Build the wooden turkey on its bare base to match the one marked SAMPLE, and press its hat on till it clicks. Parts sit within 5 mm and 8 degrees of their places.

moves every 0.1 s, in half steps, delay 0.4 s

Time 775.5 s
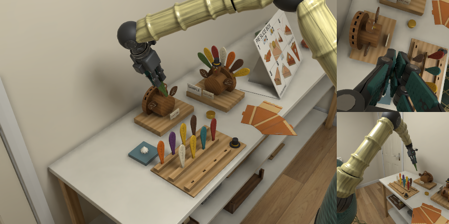C537 R472673528533587536575499433004e563588486

R435564532527498476500
R470564543521498484500
R503556547514498491500e482552513
R518536539508498497500
R518524525
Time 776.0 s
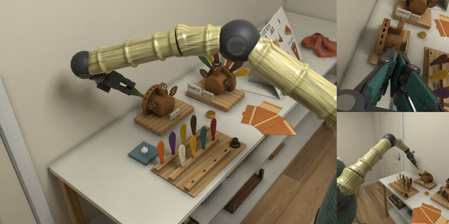C537 R447684531550568554575498434004e531622472

R509510511
hold
hold
hold
R500500500
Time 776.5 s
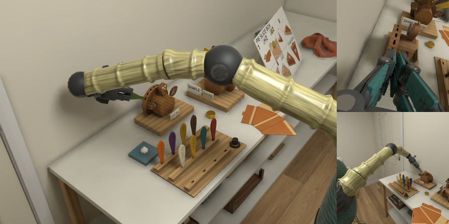C537 R447695540553559561575500434004e529628475

R503502503
R504504504
R506504505
R506506505
R506506505
R506506505
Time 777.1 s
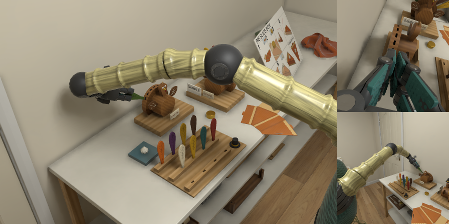C537 R448696541553559561575500434004e529628475

R504504507
R504504507
R506506505
R506506505
R506504505
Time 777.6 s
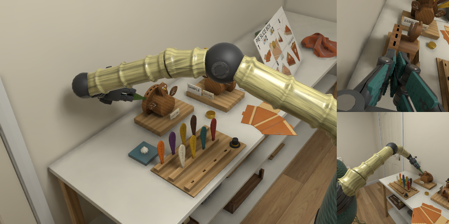C537 R449697542553559561575500434004e530628476

R506504505
R506506505
R506506505
R506506505
R506504505
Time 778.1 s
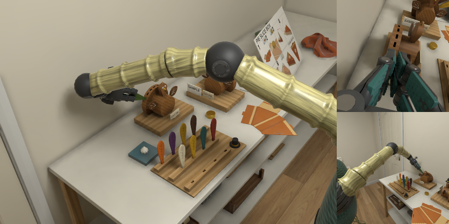C537 R451699544553560561575500434004e530627477

R504502504
hold
hold
R500500500500500500500
hold
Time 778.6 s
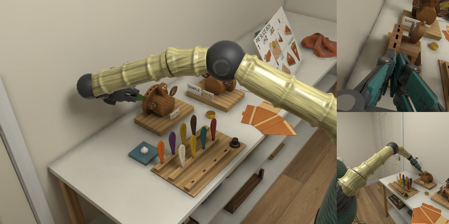C537 R452700545553560561575500434004e531627478

hold
hold
R501500501500500500510
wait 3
R497496494
R488488486501500499500
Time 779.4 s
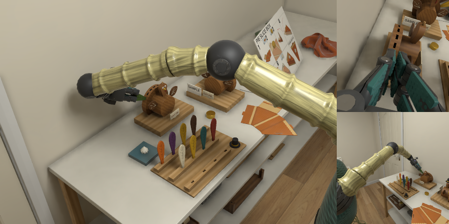C537 R452700546553560560575500434016e531627478

R478476474
R466462460
R466454452499500501500
R480458448495500506500
R505470447489500509500
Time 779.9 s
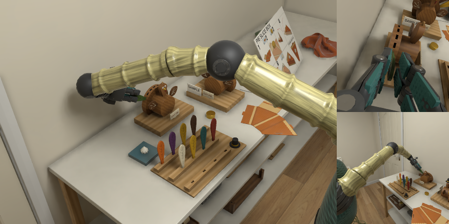C537 R450698544553559561575500434016e529628476

R539480443482500516500e554400509
R566490438475500521500e583374525
R584494436473500524500e600372533
R588502437473502524515e606386539
R590506439470502524500e610400543
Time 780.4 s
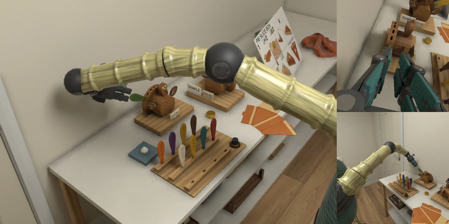C537 R446689531550565557576500434016e533617471

R591508443470502524500e613416548
R596508444471502522500e616428554
R596510447471502522500e617440557
R594514446471500522500e620452560
R594518449471500522500e620464562
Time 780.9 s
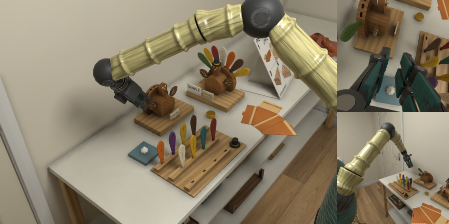C537 R469689514534585540576500435031e561587480

R593518450471502522500e618476564
R589522452472502521500e614488565
R576524456475500518500e597500560
R558526467481500515500e573506551
R533526482486500509500e541510535
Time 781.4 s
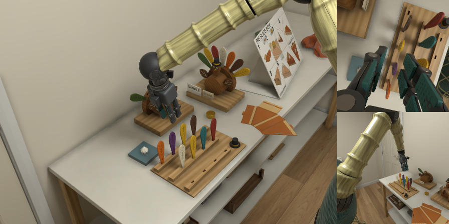C537 R494693500515597517576500435031e593574495

R515522492e513510521
hold
hold
R500500500
hold
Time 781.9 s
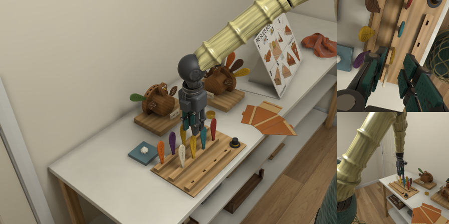C537 R509699492501600501575500434031e608575505

hold
R499512499499502501500
R499526499
R499542499
R499546499e475514507
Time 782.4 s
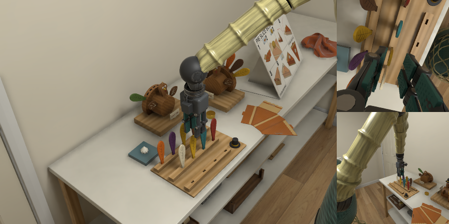C537 R510700492502600501575499434031e608575506

R500538497
R500526500
R500512500
hold
hold
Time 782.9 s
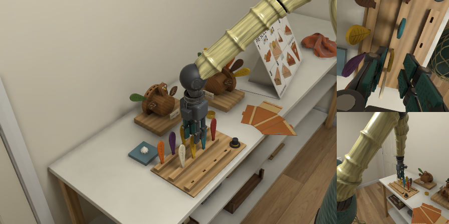C537 R509709491501600500575499434031e603578507

R500500500500500500487
hold
hold
hold
R501498499500500500482
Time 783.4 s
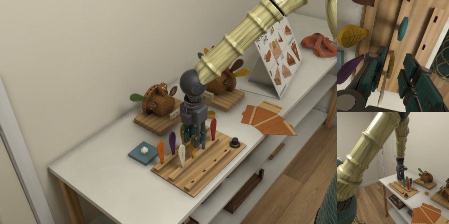C537 R509711491501600500575499434030e602578507

hold
hold
hold
hold
hold
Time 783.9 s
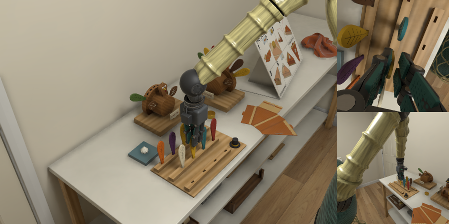C537 R509711491501600500575499434004e602578507

R500482500
R500462500
R500434500e537486499
R496412502e545482496
R490402507503500497500e536480487
R481398515505500494500e520478478
R467404524508500491500e495482473
